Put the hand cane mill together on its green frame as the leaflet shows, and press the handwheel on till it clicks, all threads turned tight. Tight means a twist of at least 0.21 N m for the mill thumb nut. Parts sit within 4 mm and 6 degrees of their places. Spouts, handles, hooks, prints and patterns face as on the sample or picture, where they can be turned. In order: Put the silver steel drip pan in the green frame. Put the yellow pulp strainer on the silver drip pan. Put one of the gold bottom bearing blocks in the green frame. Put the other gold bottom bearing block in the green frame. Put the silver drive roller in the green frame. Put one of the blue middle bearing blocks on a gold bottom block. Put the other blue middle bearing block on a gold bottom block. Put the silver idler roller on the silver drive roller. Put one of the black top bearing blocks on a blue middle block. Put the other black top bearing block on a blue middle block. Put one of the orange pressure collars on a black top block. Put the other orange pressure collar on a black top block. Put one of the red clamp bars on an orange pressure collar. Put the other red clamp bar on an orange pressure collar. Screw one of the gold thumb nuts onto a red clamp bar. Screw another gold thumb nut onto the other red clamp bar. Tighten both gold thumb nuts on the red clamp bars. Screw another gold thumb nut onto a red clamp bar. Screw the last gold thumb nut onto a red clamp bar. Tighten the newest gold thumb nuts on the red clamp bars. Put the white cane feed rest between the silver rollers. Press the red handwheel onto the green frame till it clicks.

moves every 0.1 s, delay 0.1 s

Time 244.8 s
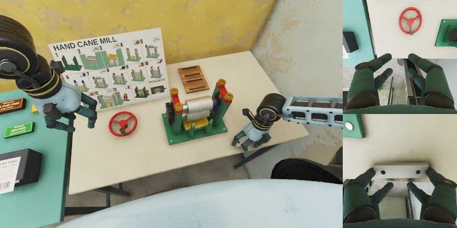C561 R578658303505599484595500530098t518445631i519559630m481528632r481473632e620556272 L440594298500600500598500522032t519524631i519476631m481476631r481524631e379545253

R497455499t500507501i500486502m500514500r500486500
R493439500t500506501i500488502m500511499r500490499
R487429500i500489502m500508499r500492499
R479424501499501500500t500506501i500490501m500506499
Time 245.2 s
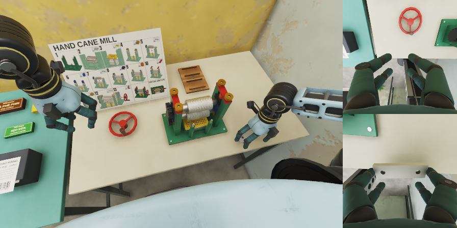C561 R577643303505599484595500530099t518444630i519559630m481545632r481457632e622552266 L440594298500600500598500522032t519524631i519476631m481476631r481524631e379545253

R471424502t500505501i500491502m500504500r500495500
R462428503499502500500m500503500
R454433504i500491502r500497500
R446439505499502500500m500502500e485502547
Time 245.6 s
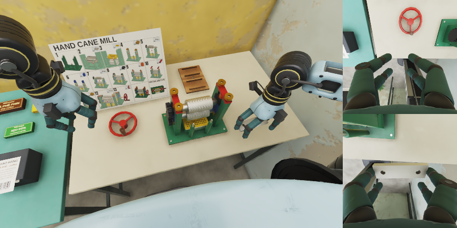C561 R567619305505599484596500528100t518444630i519560630m481549632r481452632e622549264 L440594298500600500598500522032t519524631i519476631m481476631r481524631e379545253

R439445506499503500500i500492502e476498559 Le500498499
R433456507t500504501e466494568 Le501498500
R430470507500503500500r500499500
R435497506500503500500
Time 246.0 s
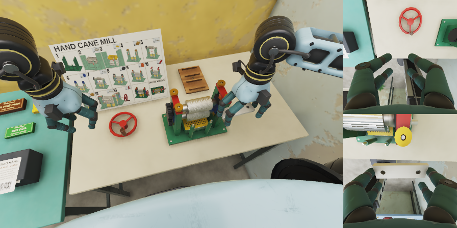C561 R548602307504599483597500526100t518443630i519560630m481551632r481451632e616550281 L440594298500600500598500522032t519524631i519476631m481476631r481524631e379544253

R445522505500503500500
R462542502
R478549500
R490542499m500501500
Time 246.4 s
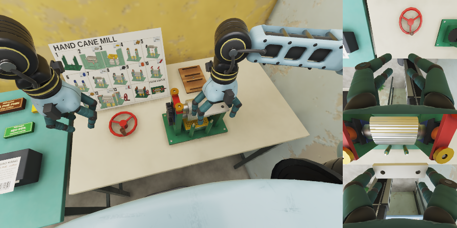C561 R532606309505598483597499523100t518443630i519559630m481551632r481450632e604550298 L441594297500600500598500522032t519524631i519476631m481476631r481524631e379544253

R496531499
R498519499
R499510499
R499505499
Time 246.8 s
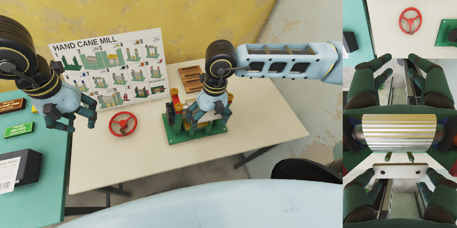C561 R529619309504598483597500523100t518443630i519559630m481551632r481450632e601555300 L440594297500600500598500522032t519524631i519476631m481476631r481524631e379544253

hold
R500501499
hold
hold
hold
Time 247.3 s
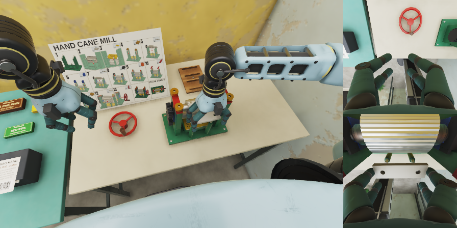C561 R529620309504598483597500523100t518443630i519559630m481551632r481450632e601555300 L440594297500600500598500522032t519524631i519476631m481476631r481524631e379544253

R499506500500501500500
R499513500
R499518500
R499519499
R500519499
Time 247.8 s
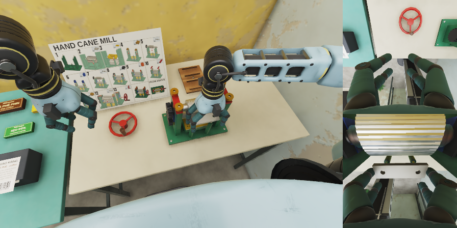C561 R529623310504598483598500522100t518443630i519559630m481551632r481450632e600557300 L441594297500600500598500522032t519524631i519476631m481476631r481524631e379544253

R500518499
R501515499
R500512499
R500507499
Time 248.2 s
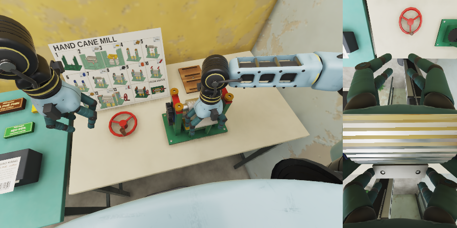C561 R529629310504598483598500522100t518443630i519559630m481551632r481450632e599559301 L441594297500600500598500522032t519524631i519476631m481476631r481524631e379544253

hold
hold
hold
Rt500502501i500496501
Rt499500500i500501500
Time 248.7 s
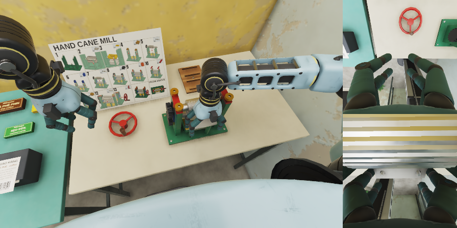C561 R529631310504598483598500522101t518442630i519560630m481551632r481450632e599560301 L440594297500600500598500522032t519524631i519476631m481476631r481524631e379544253

R500498499t500498500i500502500m500502500r500498500
R500497499t500496500i500504500m500505500r500495500
R500493499t501491500i500508500m500511500r500488500
R501487499t500494501i500505501r500488500
R501475499t500498501i500500501m500507500e502488500
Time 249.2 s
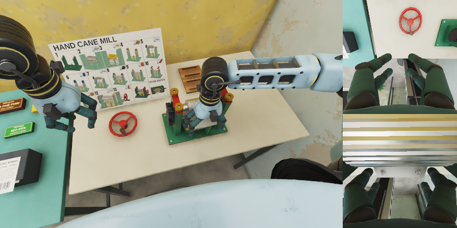C561 R529630310504598483598500522111t518435630i519566630m481559632r481442632e599559301 L441594297500600500598500522032t519524631i519476631m481476631r481524631e379544253

R500462499m500503499r500496499
R500448499m500502499
R500439499t500501500
R500439499
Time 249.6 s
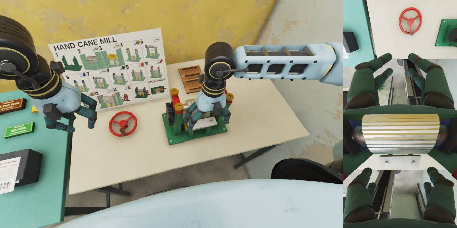C561 R529620310504599483598500522111t518435631i519564631m481563631r481437631e600555300 L440594297500600500598500522032t519524631i519476631m481476631r481524631e379544253

R500444498
R500458498
R500471499
R500484499
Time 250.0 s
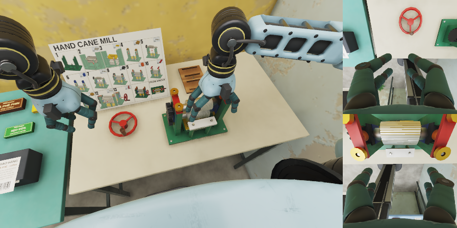C561 R529600310504599484598500522111t518436631i519564631m481564631r481436631e601549300 L440594297500600500598500522032t519524631i519476631m481476631r481524631e379544253

hold
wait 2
R501499499
hold
B501498505
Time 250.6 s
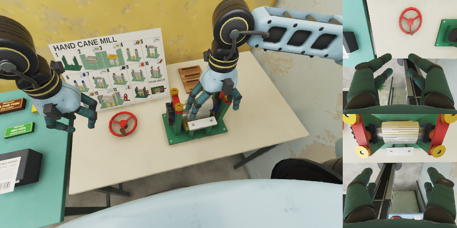C561 R529597310504598483598500522111t518436631i519564631m481564631r481436631e601548300 L441594297500600500598500522032t519524631i519476631m481476631r481524631e379544253

B505492518
B510485536
B515478552
B517475560
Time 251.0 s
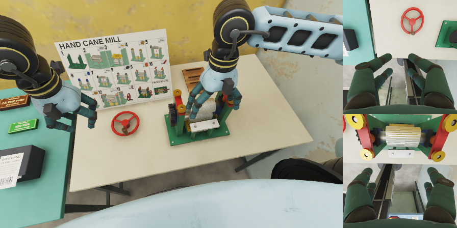C561 R529597310504599483598500522111t518436631i519564631m481564631r481436631e601548301 L441594298500600500598500522032t519524631i519476631m481476631r481524631e380544254

B517475560
B515478553
B511484539
B505492520
